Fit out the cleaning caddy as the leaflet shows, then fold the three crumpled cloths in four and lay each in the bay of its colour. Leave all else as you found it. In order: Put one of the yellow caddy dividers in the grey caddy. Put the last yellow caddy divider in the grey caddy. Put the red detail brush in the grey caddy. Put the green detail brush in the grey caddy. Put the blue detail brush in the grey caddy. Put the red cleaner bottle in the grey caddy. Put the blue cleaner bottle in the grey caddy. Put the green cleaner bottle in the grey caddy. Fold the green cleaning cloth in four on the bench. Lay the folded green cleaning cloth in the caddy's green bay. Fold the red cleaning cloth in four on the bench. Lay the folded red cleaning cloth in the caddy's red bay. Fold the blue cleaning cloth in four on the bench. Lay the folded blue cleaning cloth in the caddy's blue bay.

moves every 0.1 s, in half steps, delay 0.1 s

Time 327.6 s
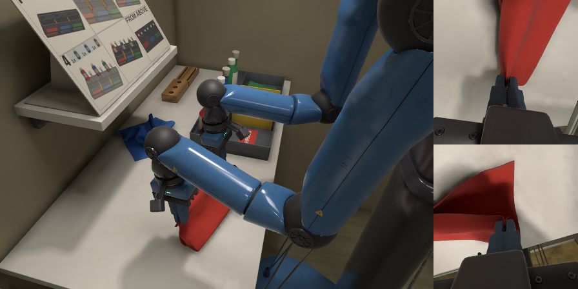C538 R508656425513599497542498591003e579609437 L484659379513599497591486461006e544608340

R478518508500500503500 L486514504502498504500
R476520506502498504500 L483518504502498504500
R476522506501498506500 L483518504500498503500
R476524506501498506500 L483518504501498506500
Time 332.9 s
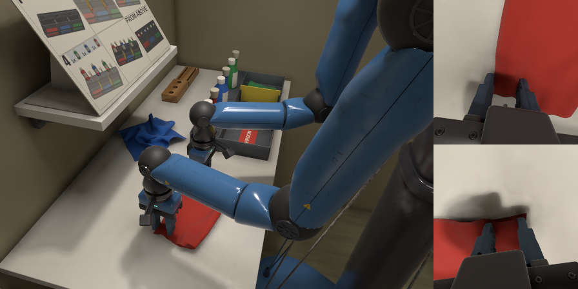C538 R495675432500600500538500593034e574609437 L471675383500600500593500464034e539607343

R500482500500498500500 L503482500
R500474500500494500505 L506474499500498500500
R503470500500488500500 L510472498502494501500
R504472498502482501500 L514472496502492501504
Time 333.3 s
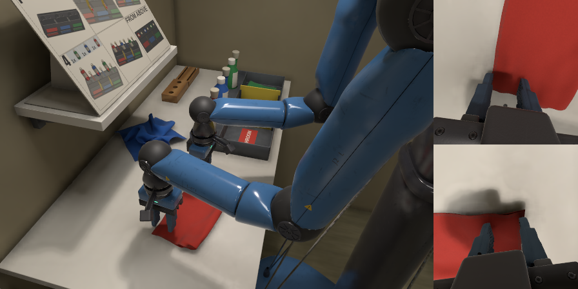C538 R495670432500600500535500594039e575609437 L471670383500600500594500465037e540607342

R504476498502474501500 L518476494500490503500
R504480498502470501504 L519480495500488503500
R504482498502468501500 L521482494500488500500
R504482498502466501500 L521482494500488500504
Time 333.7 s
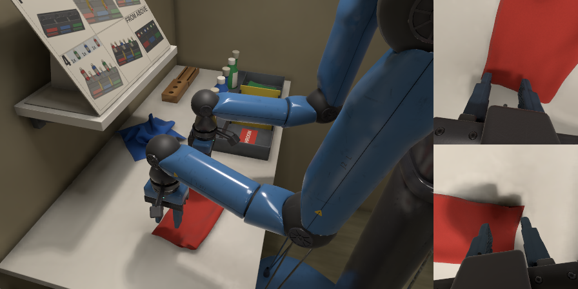C538 R496665432499600501515499599043e576609437 L475665382498600501596502473041e544608340

R503482497502466501500 L522482495500488503500
R504482498502466501503 L522482495500488503500
R504482498503466503500 L521482494502486501500
R505482497502466501500 L522482492502486501504
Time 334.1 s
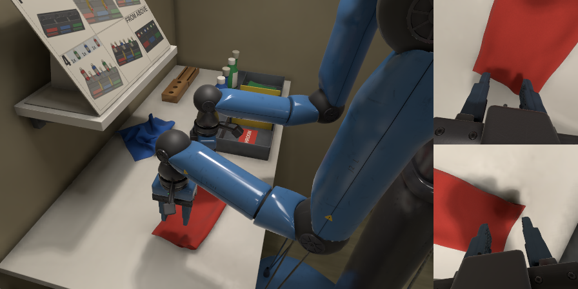C538 R496661431497600502489498599046e577609437 L480661381496600501598504482045e549609337

R505482497502466501500 L524482494502488501500
R504482498502466501504 L522482495502488501500
R504482498502466501500 L521482494500488503500
R504482498500468503500 L521484494500488503500
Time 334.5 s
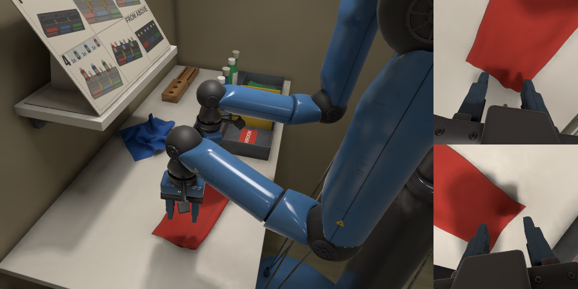C538 R497657431495600502463496593050e579609437 L485657379495600502600505492049e553609335

R504484498502470501500 L519484495502488501500
R503486497502474501500 L517486496500490500500
R501490498502482501500 L511490496500492500500
R501494498500490500500 L507494498
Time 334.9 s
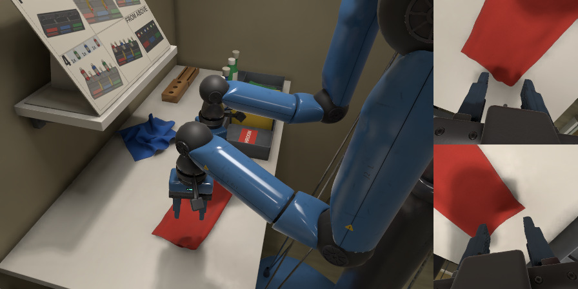C538 R498654430494600502444495583050e580609437 L489654378493600502600507500049e557609332

R501496498500496500500
R500498500 L502500501500500500500
hold
L501500498
R500500500500498500500 L501500498500500500503
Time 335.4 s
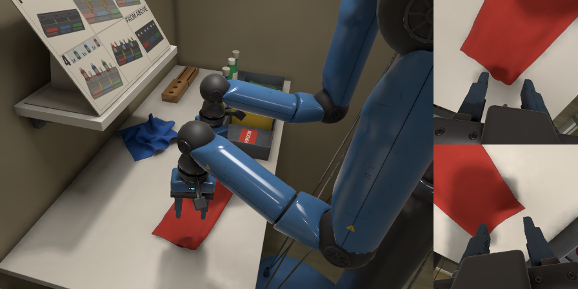C538 R498653430493600502442495581050e580609437 L489653378493600502600507501049e557609332

R498500499500496500500 L502500501500498500500
R497500497500492500500 L503500503500496500500
R495502496498484499500 L506500502500494500500
R492502494498476499500 L507500504503494500500
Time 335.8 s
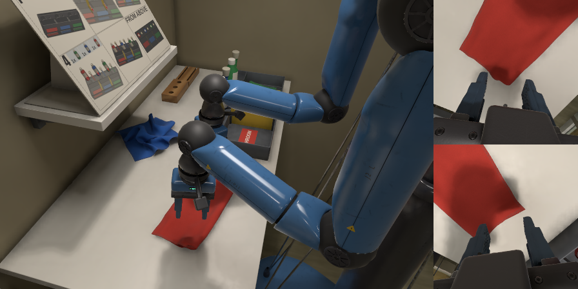C538 R498653430493600501439495579050e580609437 L490653378493600502600507503052e558609331

R489500494497472500500 L509502505503492500500
R489502491497468500503 L512502505501488498500
R489502491498466499500 L512502505501488498500
R488502490498466499500 L512502507503488500500
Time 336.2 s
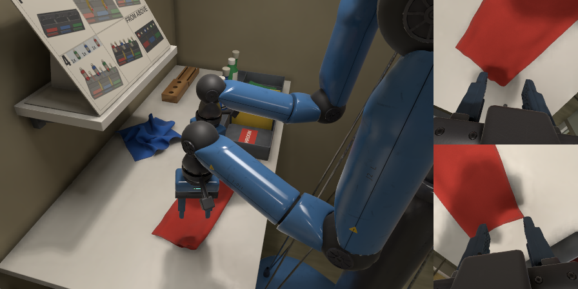C538 R496654428494600498424497565050e578609437 L492654379494600503599506510052e559609331

R486502491498466499500 L512502507504488498500
R488502493498466499500 L512502505504490498500
R489502491497466500500 L512502505503490500500
R489502491497466500500 L513502506501488498503
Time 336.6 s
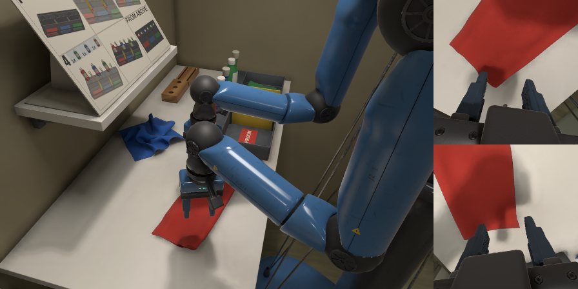C538 R493654426496600496410498543053e574609437 L494654380494600504598505518052e560609329

R489500491498466499500 L513502506501488498500
R489502491498466499500 L512502507503488500500
R489502491498466499500 L511502506503488500500
R488502493497466500500 L512502505504488498500
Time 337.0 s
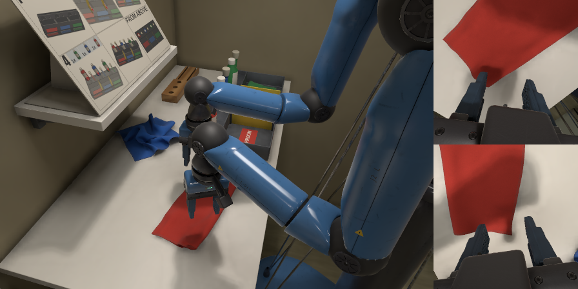C538 R491655424498600494402499518053e570608436 L497655382494600505596504527055e561609328

R488502493497466500500 L513502506504490498500
R488500493498466499503 L513502506501490498500
R489502491498466499500 L511502506501488498500
R489502491498466499500 L511502506503488500500
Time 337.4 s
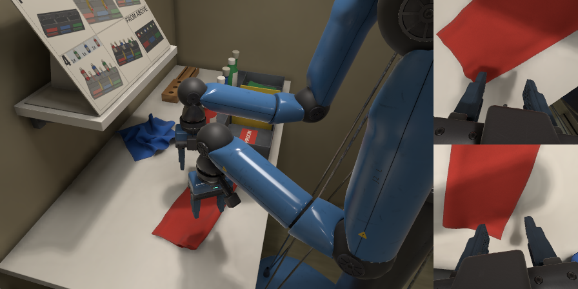C538 R488655423501600492400500491053e566608436 L500655383495600507593502536055e562609327

R489502491498466499500 L512502505503490500500
R489502491497466500500 L512502505501488498500
R491504490497466500500 L511504509501486498500
R491506490500466500500 L508508512503484500500
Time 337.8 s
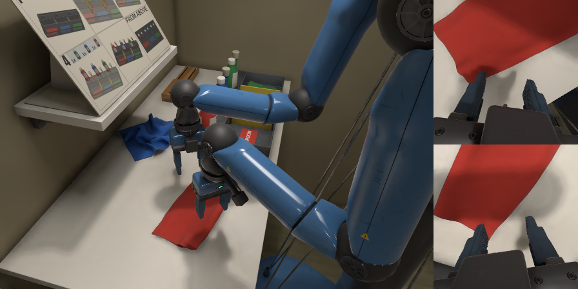C538 R486656421504600491406500465056e562607435 L502656384495600508590501544055e563609326

R493510486500466500500 L506512515503478500500
R494514482500466500500 L505514519501472498500
R495516478500466500500 L502516523500468500500
R495520478500466500500 L498520524500468500500
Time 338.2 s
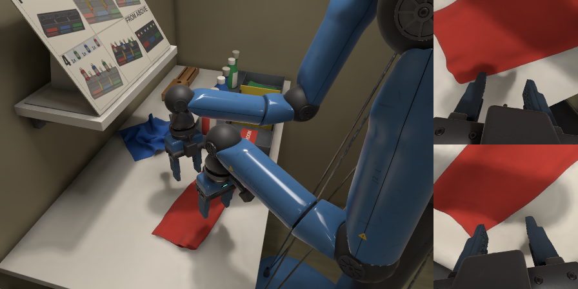C538 R484658418506599492418500442056e559606434 L504658388494599508581500558055e563609326

R498520477500466500500 L498520524500466500500
R496520476499466502500 L500520526500466500500
R495520478499468502500 L500520526500466500500
R497520479500468500500 L498520524502468501500
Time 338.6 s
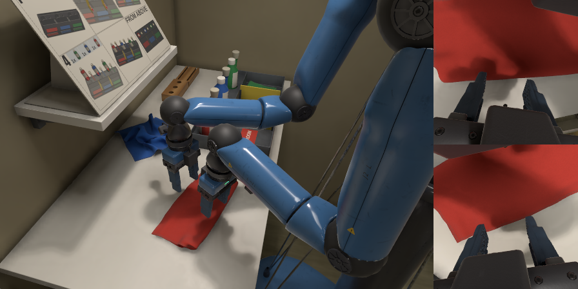C538 R483663412508599494436500423056e557605432 L503663393492599506563500577055e559609328

R498522483500472500500 L499522520502474501500
R499524486500480500500 L501522514500480500500
R499526492500488500500 L501524508501486498500
R498526496500494500500 L499528504
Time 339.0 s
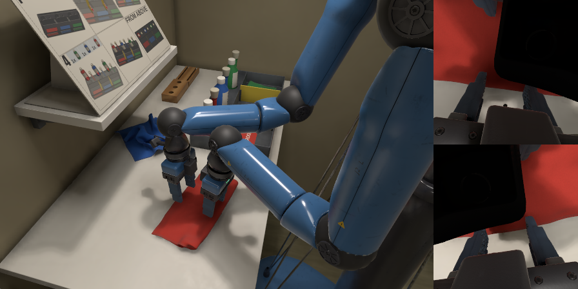C538 R482668409509599496454501411056e554605431 L503668397490599504546501589055e557609331

R500526497 L499526502500498500500
R501522498 L500522500
R502514501 L502516501
R500508500 L502510501
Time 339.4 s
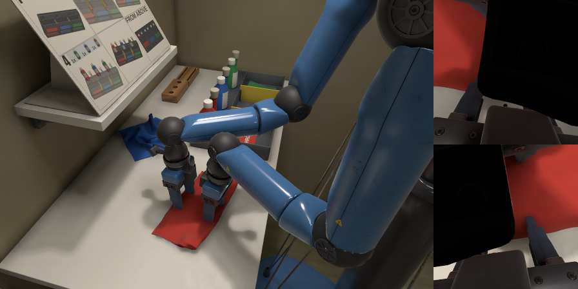C538 R482674408510599496456501410056e553604430 L503674398491599504543500590055e556609332

R500504500
R500502500
hold
hold
R500502500500498500497 L501504498500500500497
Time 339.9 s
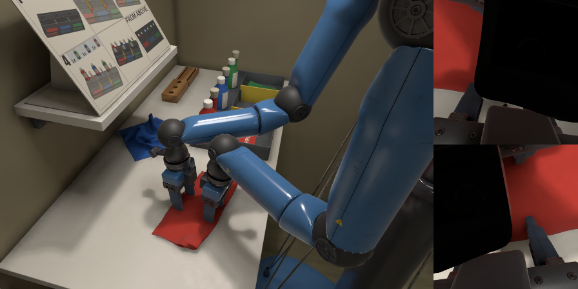C538 R482675408509599496456501410056e553604430 L503674398491599505543500590054e556609332

hold
hold
R500502500498500499497
L500504500500500500497
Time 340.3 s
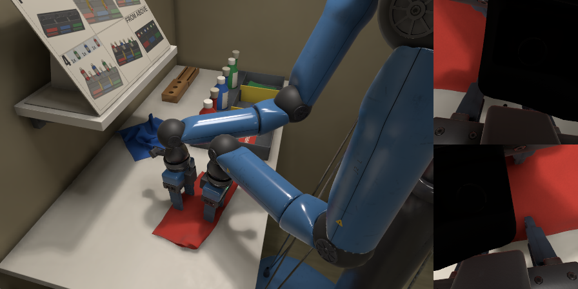C538 R482675408509599496457500410051e553604430 L503675398491599505543500590052e556609332

R500502500500500500497
hold
hold
R502502501500500500497 L500504497500500500497
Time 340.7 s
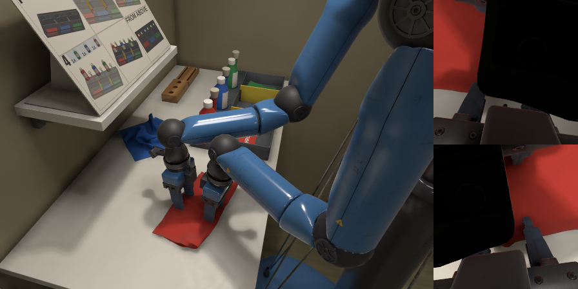C538 R482675408509599496457500410048e553604430 L503675398491599505543500590049e556609332

hold
R500502500500500500497 L501504498500500500497
hold
R500502500500500500497 L501504498498502499497
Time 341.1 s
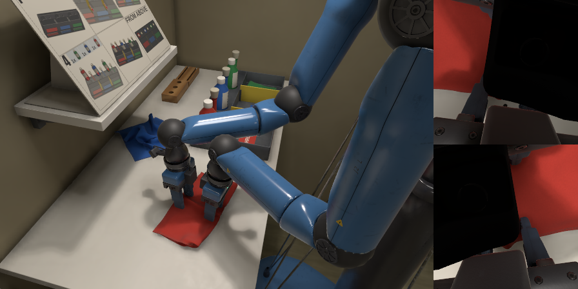C538 R482675408509599496457500410042e553604430 L503675398490599505543500590043e557609332

hold
R500502500498500499497 L500504500500500500497
hold
R500502500500500500500
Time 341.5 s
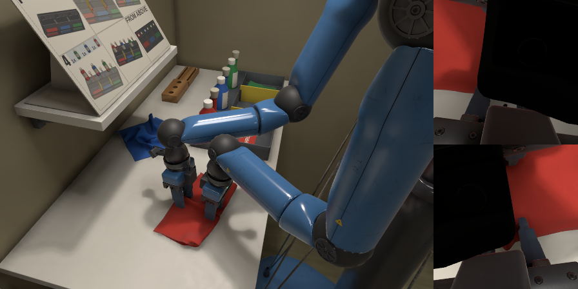C538 R482675408510599495457500410037e553604430 L503675398491599505543500590038e556609332

R500502500500500500497 L501504498500500500497
hold
R502502501500500500497 L500504497500500500497
hold
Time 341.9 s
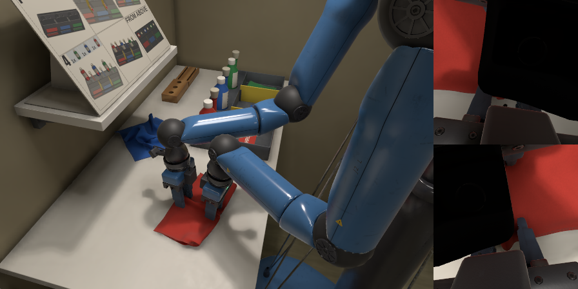C538 R482675408509599496457500410031e553604430 L503675398491599505543500590032e556609332

R500502500
R500502500500500500497 L500504500500502500497
hold
R500502500500500500497 L501504498500500500497
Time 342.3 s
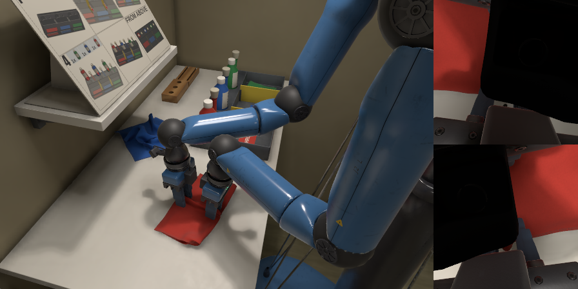C538 R482675408509599496457500410028e553604430 L503675398491599505543500590029e556609332

hold
L501504498498500499497
hold
hold
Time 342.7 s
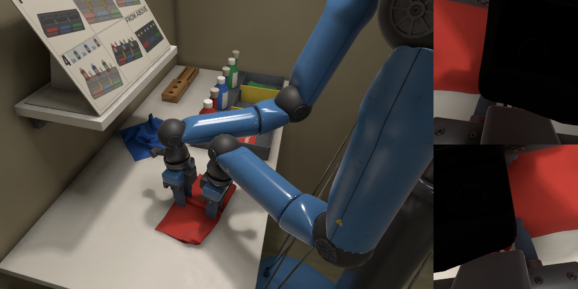C538 R482675408509600496457500410025e553604430 L503675398491599505543500590024e556609332

R500502500498500499497 L501504498500500500497
hold
R502502501500500500497 L498504499500500500497
hold
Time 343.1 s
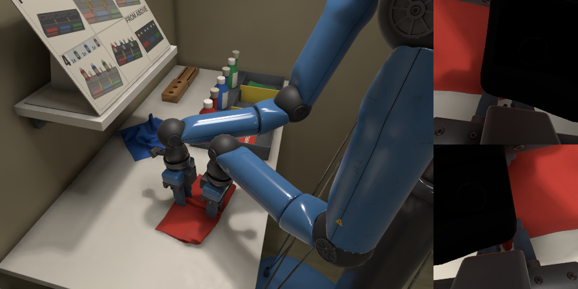C538 R482675408509599495457500410019e553604430 L503675398491599505543500590020e556609332

hold
R500502500500500500497 L501504498499500502497
hold
R500502500500500500497 L500504500500502500497
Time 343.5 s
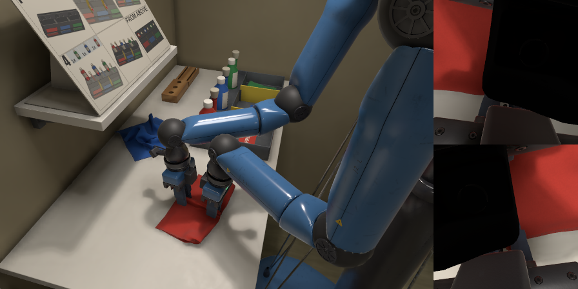C538 R482675408509599496457500410017e553604430 L503675398490599504543500590017e556609332

hold
L500504497500500500497
hold
hold
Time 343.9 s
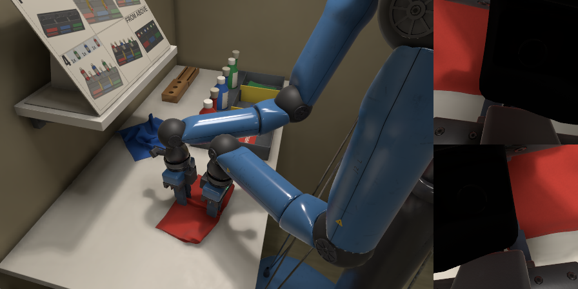C538 R482675408509599496457500410014e553604430 L503675398490599505543500590013e556609332

R500502500500500500497 L501504498500500500497
hold
R500502500500500500497 L501504498500500500497
hold
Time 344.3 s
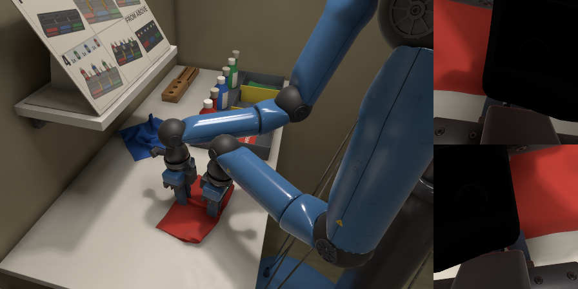C538 R482675408509600496456500410013e553604430 L503674398490599505543500590010e557609332

R500502500500500500497
hold
L501504498498500499497
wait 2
R500496500 L501498498
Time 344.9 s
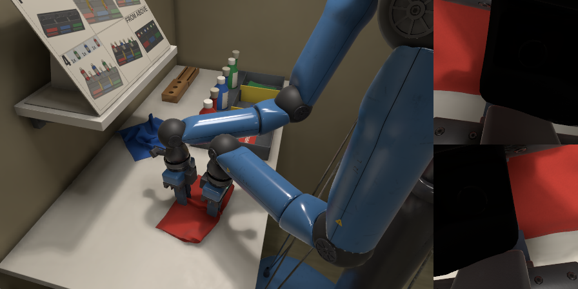C538 R482675408509600496456500410013e553604430 L503674398490599504543500590009e556609332

R500490500 L501490498
R500478500498500499497 L501480498
R500466500 L501468498
R503458500 L503458500
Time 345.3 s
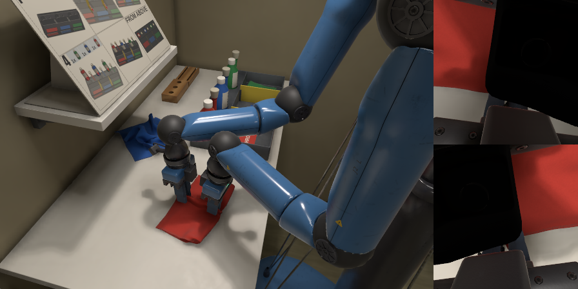C538 R482671408510599495456500410012e554605430 L503671398491599504543500590009e557609332

R503452500 L503452500
R502450501500502500500 L503450500499502502500
R503448503499504502500 L503450500499504502500
R506448505496506502500 L504448498496508502500
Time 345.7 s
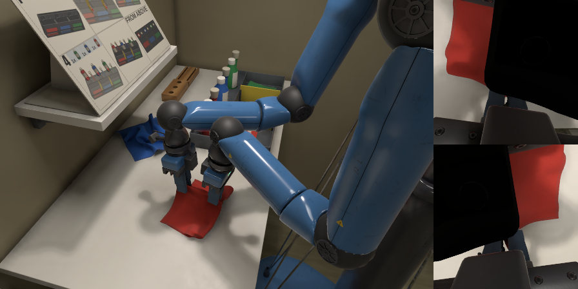C538 R483661408509599495455499410012e555605431 L504661398490599504544501590009e557609331

R508448506495510503500 L503446500493510502500
R509448508492514504500 L503446500491514505500
R511448512491516505500 L504448501491516505500
R513452519492520506500 L505452507491520505500
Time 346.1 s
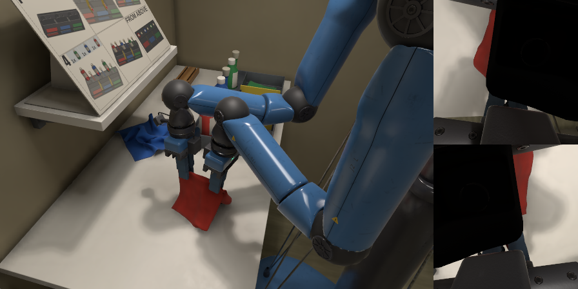C538 R485649410505599489448493415012e558606432 L504649398487599500552507585009e556609333

R518460525493524505500 L505460512491524505500
R522466534492528506500 L506466518491528508500
R525472539492532506500 L505470522494532508497
R525474542492532506500 L506474524494534508500
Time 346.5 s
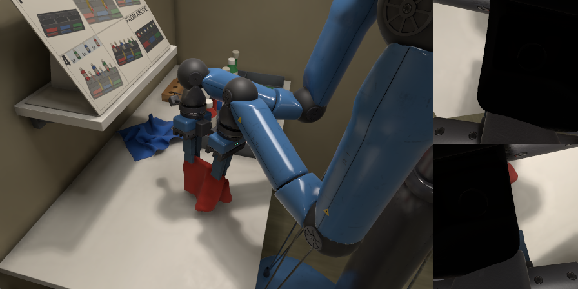C538 R489640416497598483433485427012e565608435 L506640401482598497567515573008e554609337

R525474542494532508500 L508474525492534506500
R527476543495534506500 L507476526492534506500
R527478543496534505497 L504476527495534506500
R527480543496534505500 L504478529496534505500
